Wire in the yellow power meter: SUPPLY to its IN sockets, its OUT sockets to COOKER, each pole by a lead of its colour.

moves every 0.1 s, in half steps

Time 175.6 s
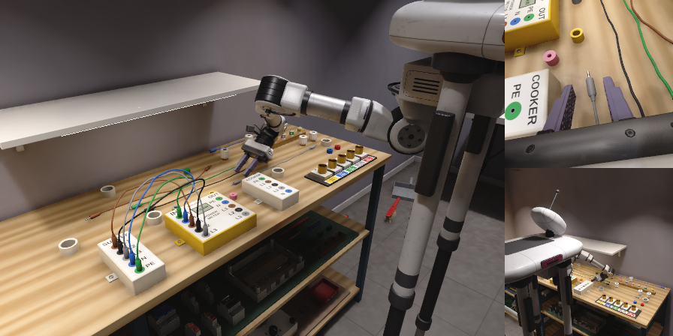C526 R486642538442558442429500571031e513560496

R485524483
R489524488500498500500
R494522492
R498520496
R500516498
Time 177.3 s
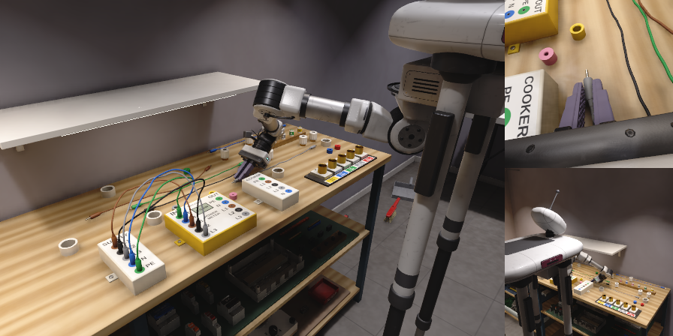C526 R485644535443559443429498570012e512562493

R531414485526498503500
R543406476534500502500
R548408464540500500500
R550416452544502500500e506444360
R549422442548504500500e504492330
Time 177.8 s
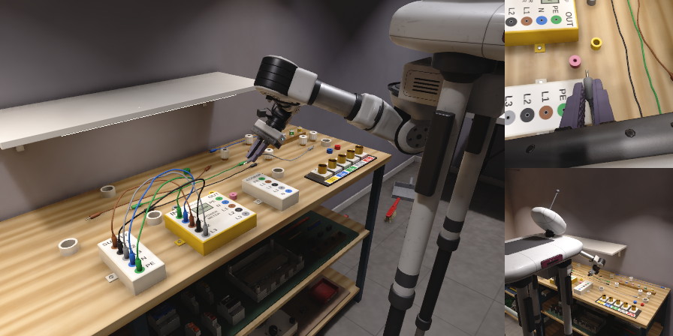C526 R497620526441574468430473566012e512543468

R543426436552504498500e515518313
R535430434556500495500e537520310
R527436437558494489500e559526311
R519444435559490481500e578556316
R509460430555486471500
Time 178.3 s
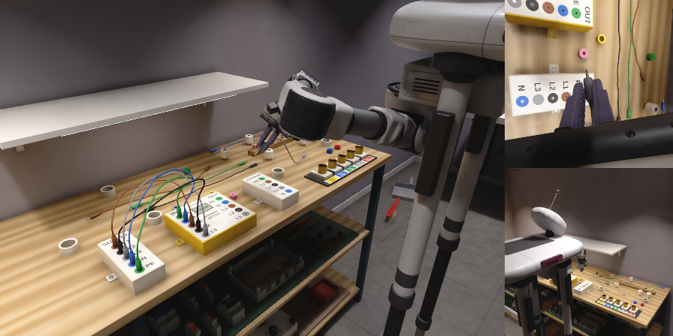C526 R505604508449586507424451543012e524550418

R500480424548486462500
R494508420540488454500e603588379
R490534418534492452500
R482550419528496455500
R472556417526500459500
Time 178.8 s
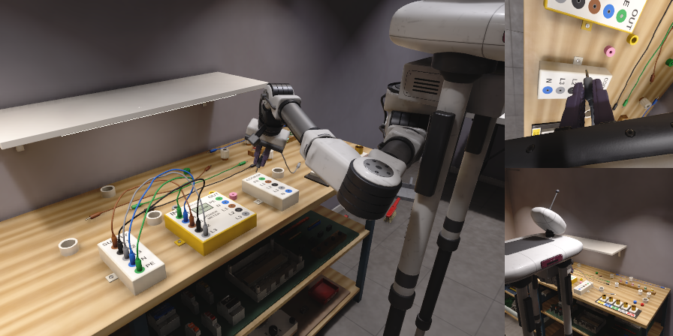C526 R503608489481593532407472524012e549575389

R464558418524502463500
R460556420522504467500
R463552430521504471500
R469548443519502475500e512554505
R480542465513502481500
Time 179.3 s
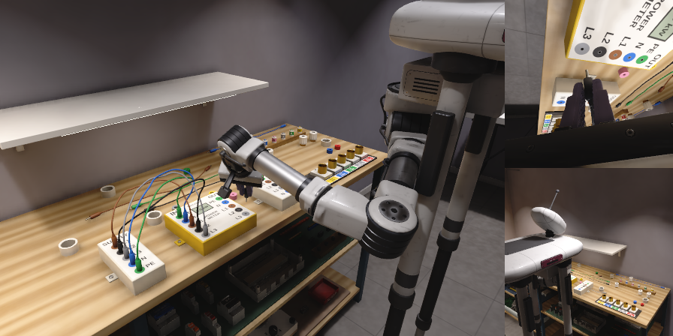C526 R494622469509585552403496524012e559593386

R491536488508502490500
R500524500504500494500
R502510502
R500502500
hold
hold
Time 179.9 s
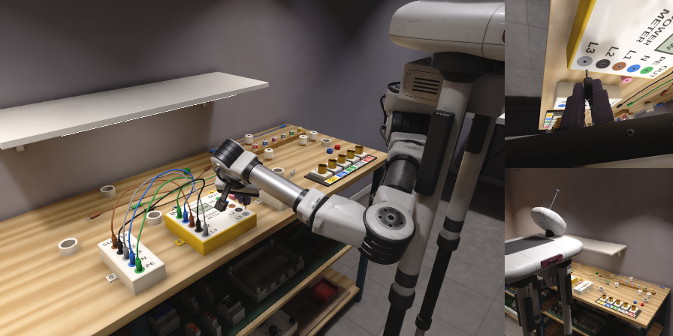C526 R493628468514582555403500524012e559597387

R500502500
R500506498
R500508498
R500510498
R500512500
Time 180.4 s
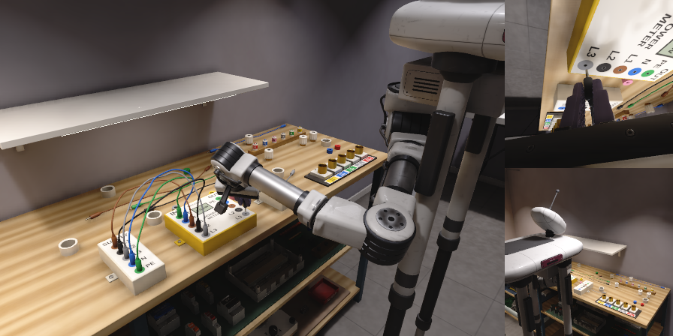C526 R492629468514582555403500524012e559598387

R500512500
R500512500
R500512500
R500512500
R500514500
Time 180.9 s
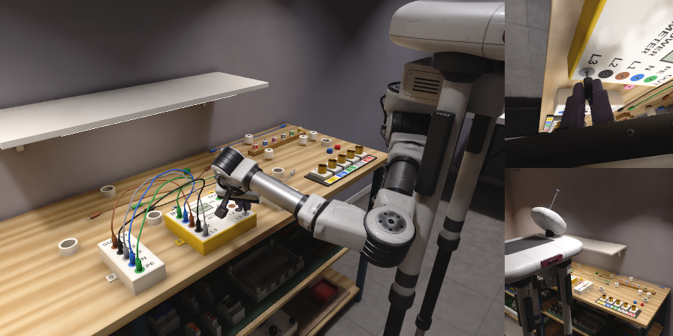C526 R493632468514582556403501524012e560600387

R500514500
R500516500
R500516500
R500516500
R500520500
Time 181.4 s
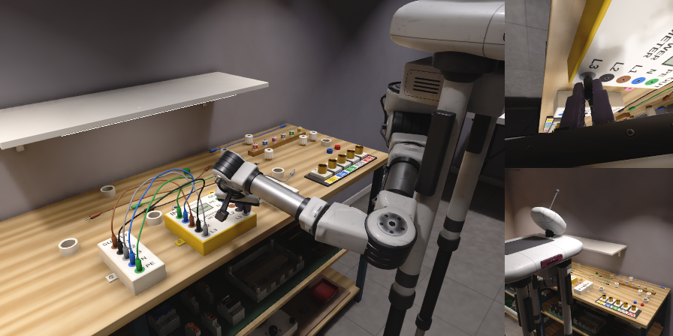C526 R493634467514581556403500524012e560601387

R500524502
R500528502
R500528502
R498502500500500500500
R500502500498500500500
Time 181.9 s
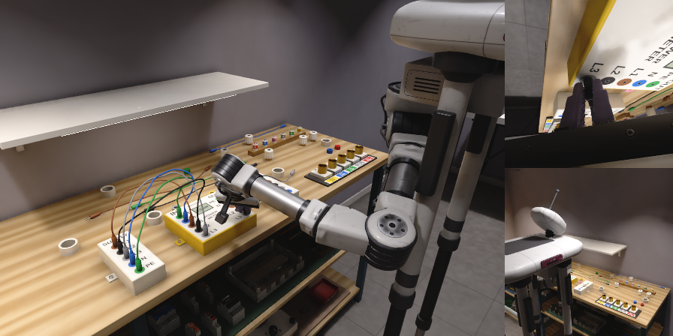C526 R493635467514581557403500524012e561602387

hold
hold
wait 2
R500500500498500500500
R500498500
hold
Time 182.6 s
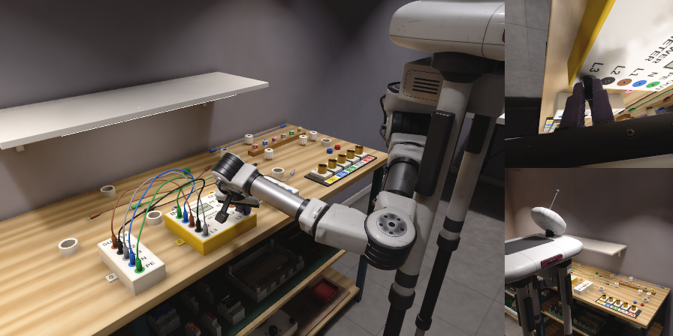C526 R493635468514582556403500524012e560601387

hold
R500498500498500500510
R500498500500500500508
hold
hold
hold
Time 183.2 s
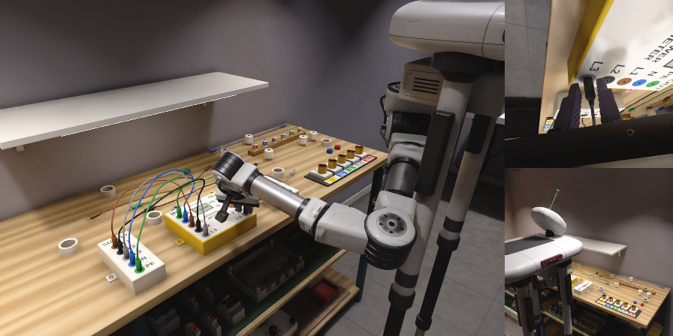C526 R493635468514582556403500524022e560601387

hold
R498490492
R495472480
R493456476496502500500
R493450482492504500500
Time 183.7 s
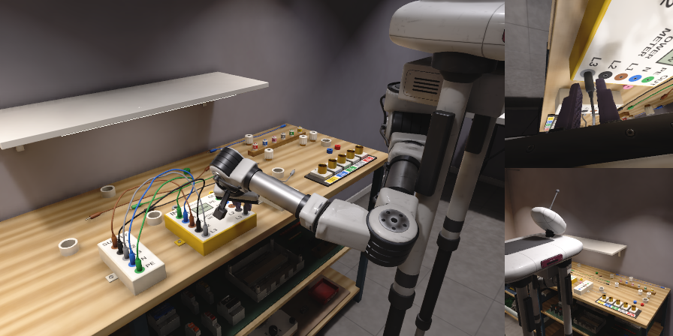C526 R492630464514582555403500524020e560597386

R498438502488508503500
R507422526480514507500
R522416551479526513500
R537422570483542521500
R550442582493556528500e455468526
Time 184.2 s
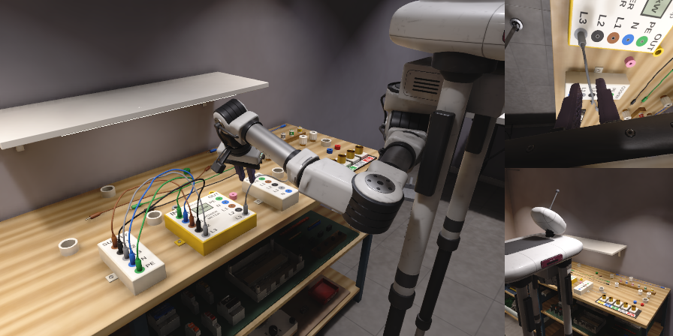C526 R495612471515590541408498539020e550580389

R558466589504568534500e461500526
R560490593512574537500e467524524
R559506597518578537500e463540532
R554516596522578539500
R552526594524576539500
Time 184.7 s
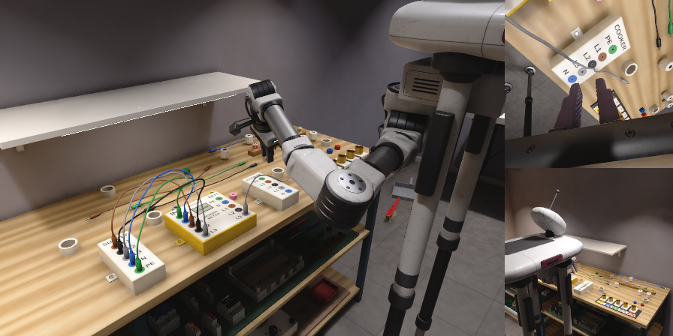C526 R511608498509591540462466586020e540586396

R550532590526576541500
R546534588528574543500
R544536586530572547500
R544538582530572551500
R544540578532570553528
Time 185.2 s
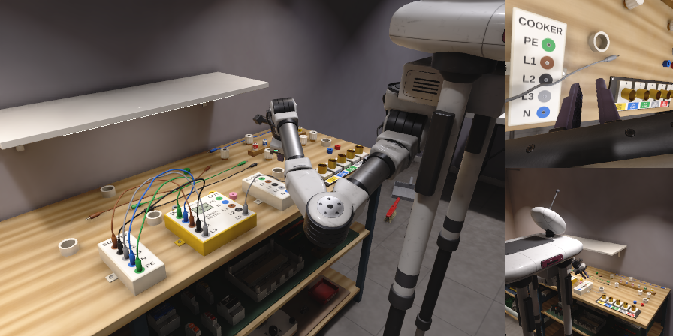C526 R523617521506582557540446574020e536603405

R542540576533568555500
R537540572533564559500
R535540568531562565500
R533542563529558565500
R531544555525552563500
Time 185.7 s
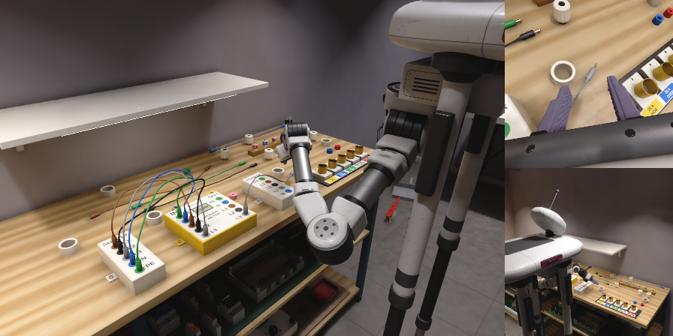C526 R533629540504566575594471520048e541619411

R524546543520540551500e522532507
R517546529514528537500e520526503
R509538516509516522500
R502520506502506510500
hold
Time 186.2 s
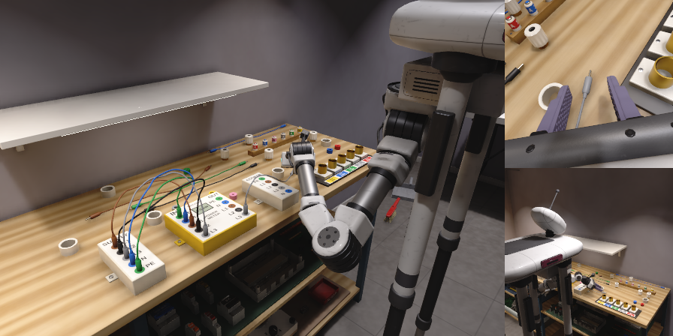C526 R537639547504558581600500495048e545625412

hold
hold
Re490484494
Re473456487
Re461434484
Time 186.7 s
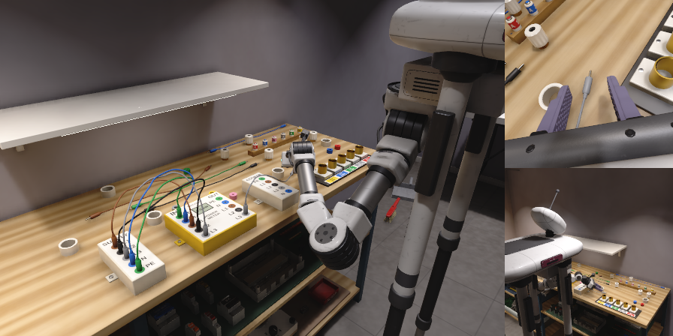C526 R537639547504558581600500495048e542621411

R500502498e459426486
Re459424490
Re462426496
Re464426500
R500500498e468428503
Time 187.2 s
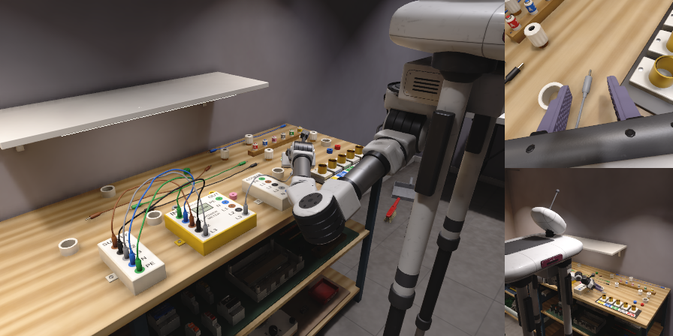C526 R537639547503558581600500496048e532601409

Re478448503
hold
hold
R500500502500500498480
R498504506
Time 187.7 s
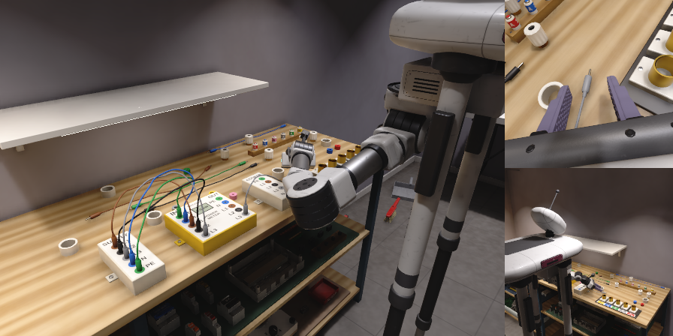C526 R537639547503558581600500496048e529595409

R497510512502500500500
R495516522
R493520526
R493524524
R497524516
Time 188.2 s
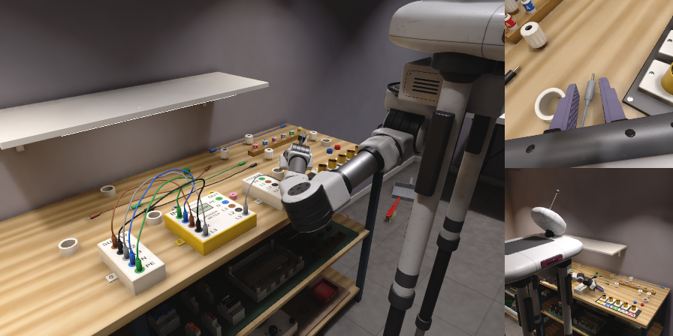C526 R535643552504557582600500496028e527600414

R498522510
R500520504
R500516502
R500510500
R500506500
